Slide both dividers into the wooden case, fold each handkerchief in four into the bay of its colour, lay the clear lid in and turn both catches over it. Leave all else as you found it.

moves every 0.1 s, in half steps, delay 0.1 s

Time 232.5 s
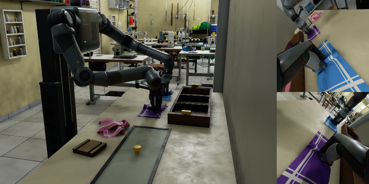C516 R521623608500600499528501596000t516535625i524550625m506550625r487547621e432567567 L544621687500600499531501595000t517464624i524449625m506447625r487452621e481537735

hold
Rt503523492
hold
Lt502480493
hold
R499506498 L499506498501498502500
R499490498501506502500e496500487 L499490498501492502500
R499468498501516502500e490498474 L499468498500486500500
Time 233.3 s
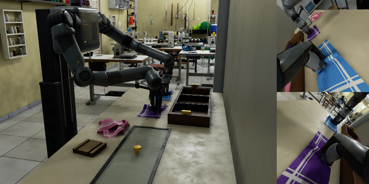C516 R521622608499600499531501595000t516535624i524550625m506550625r487547621e432567566 L544620686499600499527501596000t516462624i524448625m506447625r487452621e480536736

R500442500500524500500 L500442500500478500500
R498426499500528500500 L498426501500472500500
R498420499500530500500 L498420501500470500500
R499420498500530500500 L500420500501468502500
R501424498500530500500 L502424501501470502500
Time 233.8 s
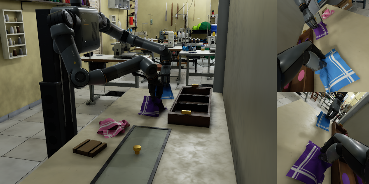C516 R521601608500600500556500583000t516536624i524550625m506550625r487547621e427568563 L544599686499600500500500600000t516462623i524448625m506447625r487453621e474525747

R501432498501526502500 L502432501500474500500
R500448500500520500500 L500448500500480500500
R500464500500514500500 L500466500500486500500e493468512
R500484500 L500484500
hold
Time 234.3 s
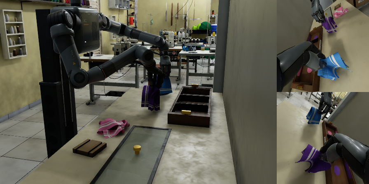C516 R521591607499600500567500575000t516536624i524550625m506550625r487547621e427569565 L544589687500600500487500599000t516462623i524448625m506447625r487453621e471515752

L502500499
hold
hold
hold
R499498498499506498500 L498498488498492501500
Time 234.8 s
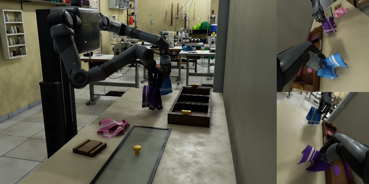C516 R521591608499600500566500575000t516536624i524550625m506550625r487547621e427569565 L545589687500600500487500599000t516462623i524448625m506447625r487453621e471515752

R502496491499514498500 L499498475498484499500
R502494487501524496500e480504497 L497496461497476497500
R505494482502532493500e476502488 L495492449496470495500
R504494480502534493500e474504495 L493490442494466495500
R504494480502534493500e474510510 L494492437494466495500
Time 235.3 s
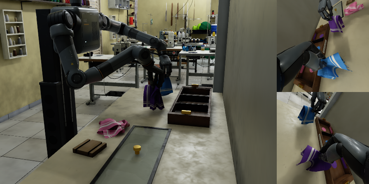C516 R523589604504600501582496557000t516536624i524550625m506550625r487547621e422569564 L544587675502600497464504593000t516462623i524448625m506447625r487453621e470514752

R505492482502536493500 L494494437494466495500
R507492481502536493500 L494492437492464494500
R507494481502536491500e479504508 L494492439492464494500
R504494480502536491500e484502494 L494492437494466495500
R504492480502534493500e486502502 L496490437494464493500
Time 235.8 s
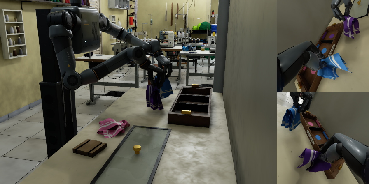C516 R524587599512599501596489527000t516536624i524550625m506550625r487547621e416572567 L543585658508599493436510576000t516462623i524448625m506447625r487453621e468527749

R506494479502534493500e491502505 L498490436494464493500
R509496481500536494500e494500500 L500492435494464493500
R513496480500536494500e500502506 L504494436494464493500
R527500477502532491500e511500503 L518500436494468493500
R543510475502528491500e525496494 L534508438496472493500
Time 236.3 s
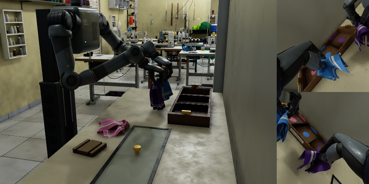C516 R528586593518598498598482495000t516536624i524550625m506550625r487547621e416572568 L544584641516598491415518550000t515462623i524448625m506447625r487453621e468550733

R560520472500520494500e538490493 L553518447496480495500
R573526472500510494500e548486488 L569526459496490495500
R579530477501504496500e557478475 L576530469
R579532477499502496500e558476478 L578532475499500496500
R577532477499500496500 L577534477
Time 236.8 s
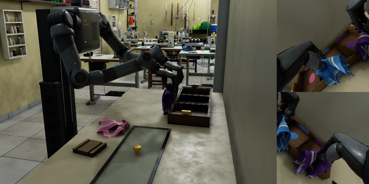C516 R550594585523597495596477485000t516536624i524550625m506550625r487547621e430567564 L565592629520597490411522541000t515461623i524448625m506447625r487453621e477555716

R573534478501500496500 L573536480499502496500
R566534482e550478500 L568534482
R560536484499498498500e551470489 L562534484499500496500
R557538483e551470495 L559536487
R556540483e553466503 L559538487
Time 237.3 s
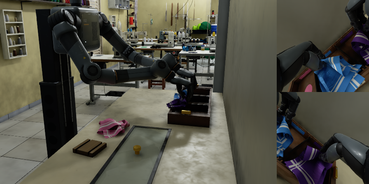C516 R566603580524597495596476485000t516536624i524550625m506550625r487547621e444560563 L580601625522597490412524541000t515461623i524448625m506447625r487453621e485554703

R554540486e554464507 L559540487
R552540486e554464519 L555540488
R537542491e540474530 L538540493
R518542497 L520538498
R500540500 L503538503
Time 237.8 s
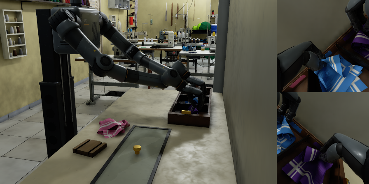C516 R577614576524597496596476485000t516536624i524550625m506550625r487547621e456552569 L592613621521597489412524540000t515461623i524448625m506447625r487453621e490552688

R490536503 L493534504
R491522505 L492520502
L496508501
hold
L501502502
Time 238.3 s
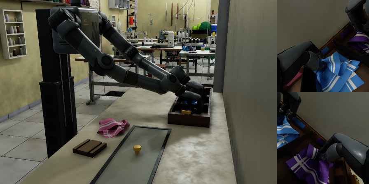C516 R576619577524597496596475485000t516536624i524550625m506550625r487547621e456553571 L591617622522597489412525540000t515461623i524448625m506447625r487453621e489553686

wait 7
Rt503521493i499488495m500493497r500501500 Li499512495r500499500
Rt502513495i500495498m500499498r499506500 Lt503490496i500505497m500501498r500495500
Rt501500498i501510501m500510499r499512500 Lt502502499i501491500m500492499r499490500
Rt501492499i501514500m500510498r499515501 Lt501511500i501488499m500488500r498480502
Rt501489500i502516500m500514499r499510500 Lt501513501i501487499m500488500r499486500
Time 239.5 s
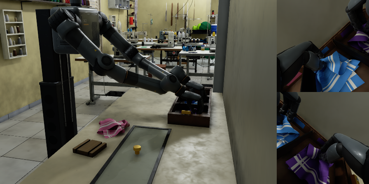C516 R576619577524597496596476485001t517537623i524555625m506555624r487555621e456553571 L591617622522597489412524540002t517461622i524443625m506443624r487445621e489553686

R500500500i501510499m500510501r499508500 Lt500510501i501492500m500493501
Rt500494501i500504500m500506501 Lt500504500i500497500m500498500
Lt500501500
Rt499498501i500499500
hold
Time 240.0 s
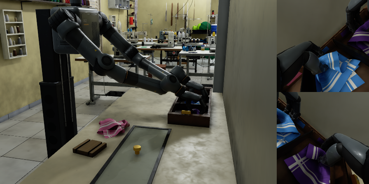C516 R576619577524597496596475485024t517526624i525567625m506566625r486566621e456553571 L591617622522597489412524540023t517473623i525434624m506434624r486434621e489553686

hold
Rt500501500
R500494500 L500492500
R499468498t500501499 L500468500
R494444495t500498499i500503500m500503500r500503499 L495446497t500504500i500496500m500496500r500495500
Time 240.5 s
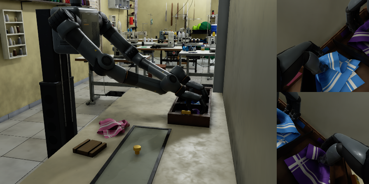C516 R576618577524597496596476485023t517526624i525566625m506566625r486566621e456553570 L591616622522597489412524540023t517473623i525434624m506434624r486434621e489553688

R477438486500496500500t500496500i500505500m500505500r500505499 L474444489502502501500t500506500i501493500m500493500r499493500
R455450476501492502500m500504500 L449456478t500506500e491504534
R430470462499490504500r500503500 L426474464503502503500
R411486454500486506500t500499500e421514417 L409492454502502506500
R406496451500484506500e416504414 L403500454502502506500
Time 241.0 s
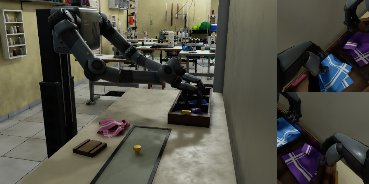C516 R561606570522597497597478493032t517523624i526571625m506571625r485571621e440558552 L576605615519598491412522542036t517479623i526427624m506427624r485427621e485556696

R407496455500484506500 L405500453504502505500
R410496456500486506500 L407500455504504505500
R412496455500486506500 L408502457502504506500
R412496455500486506500 L408502457502502506500
R411494454498484507500 L408500457504502505500
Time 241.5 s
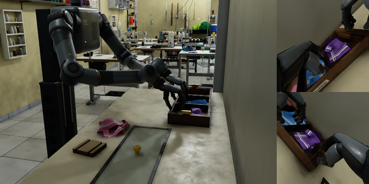C516 R539605559518598499598482505032t517523624i526571625m506571625r485571621e418554534 L552605604515599492412517545036t517479623i526427624m506427624r485427621e476562694

R411496454498484507500 L407500455504504505500e478516484
R409496454500486508500e428438442 L407500455504502505500e480514481
R409496454500486508500e431426445 L408500457504502507500
R413496453500486506500e436420452 L410498456502504506500
R411496454500486506500 L408500457502504506500e489506478
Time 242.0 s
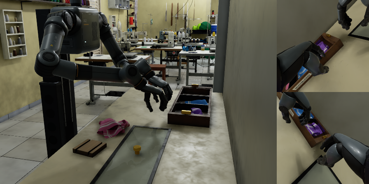C516 R513603547512599500598489519032t517523624i526571625m506571625r485571621e398537519 L527605591510599495412511547036t517479623i526427624m506427624r485427621e469567689

R412496455500486506500 L408500457504502505500e499500477
R412496455500486506500 L408500459504502505500e489504470
R411496454500486506500 L408500457504502505500e476508463
R412496455500484506500 L408500457502502506500
R415498461500484508500 L412500457502504506500
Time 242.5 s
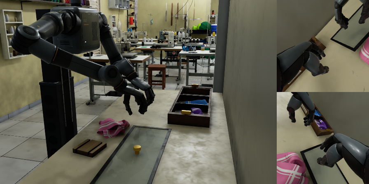C516 R486602533506600501594494533032t517523624i526571625m506571625r485571621e387508512 L499605578505600498413505549036t517479623i526427624m506427624r485427621e464568680

R433500470500488506500 L432502468
R453500476499492504500 L451500477503502503500
R459500481499494504500 L458502479
R459504483501494504500 L458506479501500504500
R458520485501492504500 L453520476501502504500e496496480
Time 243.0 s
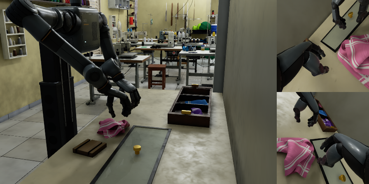C516 R471602525502600500591498540032t517523624i526571625m506571625r485571621e389489513 L484606570501600500414501551036t517479623i526427624m506427624r485427621e459569673

R462536492501492504500 L455534476e517490480
R479548500 L474544483e527486486
R497546505 L493542492e525488493
R502528506 L502526499e514494498
hold
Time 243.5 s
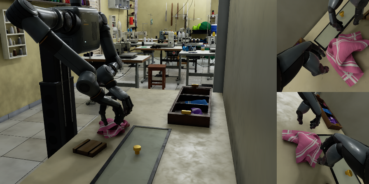C516 R466612525500600501590499544032t517523624i526571625m506571625r485571621e389496512 L477616566501600500414501551036t517479623i526427624m506427624r485427621e463566669

hold
hold
L500500500
hold
hold
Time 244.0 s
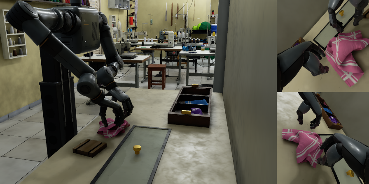C516 R466612525500600501590499544032t517523624i526571625m506571625r485571621e389496512 L477616566501600500414500551036t517479623i526427624m506427624r485427621e463566669

L500500500
Re484510503
Re478520504
Re473520506
Re475526506
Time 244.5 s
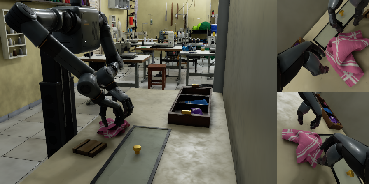C516 R466612525500600501590499544032t517523624i526571625m506571625r485571621e385499512 L477616566501600500414500551036t517479623i526427624m506427624r485427621e463566669

R499498498e473524506
Re469528509
R499500498e466536512 Le502500499
Re476524509
hold
